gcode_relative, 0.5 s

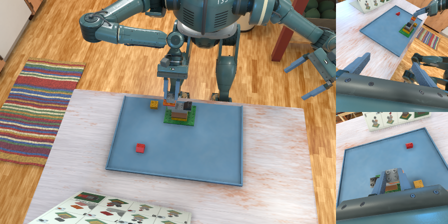R 449 -87 902, 72 1 -70, 2 -100 0, 30. L 380 348 977, 33 -69 -64, -90 -44 1, 110. Base. Camera 974 49 1735, -48 -14 -87, -18 98 -6

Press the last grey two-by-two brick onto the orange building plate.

T1 G91 G1 X1.6 Y0.0 Z-8.2 A-0.3 B-0.4 C-0.1 S0.0
